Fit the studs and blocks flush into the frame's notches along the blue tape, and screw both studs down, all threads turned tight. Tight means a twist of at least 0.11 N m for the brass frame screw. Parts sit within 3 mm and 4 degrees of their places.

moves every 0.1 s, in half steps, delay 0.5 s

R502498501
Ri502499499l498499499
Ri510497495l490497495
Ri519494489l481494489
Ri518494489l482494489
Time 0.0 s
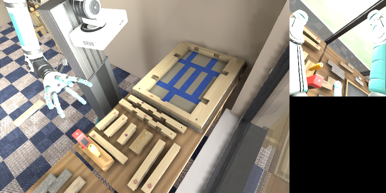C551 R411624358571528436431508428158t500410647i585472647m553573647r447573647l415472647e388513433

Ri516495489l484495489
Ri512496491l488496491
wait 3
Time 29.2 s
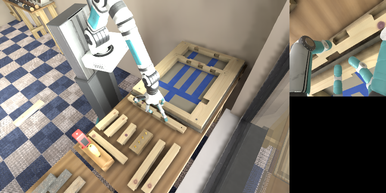C551 R491706397500600500564500577047t500468647i613463629m519525647r482526647l387464629e454556437

R498524499
R498512499
hold
hold
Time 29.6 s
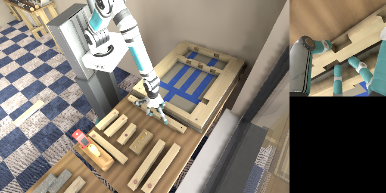C551 R492715398500600500564500577047t500468647i613463629m519525647r482526647l387464629e458562433

Rt500502500m499498500r501497500
Rt500505500m497496500r503495500
Rt500505500m497496500
Rt500505500m499499500r501499500
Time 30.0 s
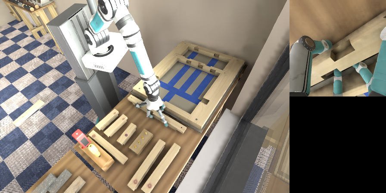C551 R491719397500600500564500577047t500468647i613463629m519525647r482526647l387464629e460565430

Rt500505498m497496498r503495498l500500501
Rt500514493i497501503m493490494r508489494l503501503
Rt500521488i494502505m488483490r512482489l506502505
Rt500523487i494502505m488482490r513481489l506502505
Ri494502505r511481489l506502505
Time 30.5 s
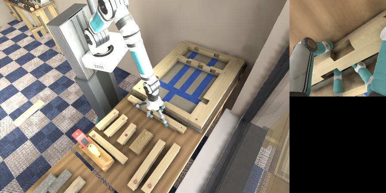C551 R491719397500600500564500577041t500472647i613463629m517523647r483523648l387464629e460565430

Ri494502505m491482491r509481490l506502505
Rt500523487i494502505m492482491l506502505
Ri494502504r508481490l506502504
Rm493482491l507502504
Rl507502504
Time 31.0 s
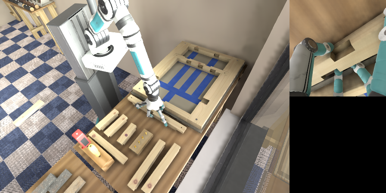C551 R491720397500600500564500577036t500474646i607465634m514522646r486522646l392465633e460565430

Ri495502503m494481491r507480490l507502504
R499498502i494502503l507502504
hold
Ri495502503l504501502
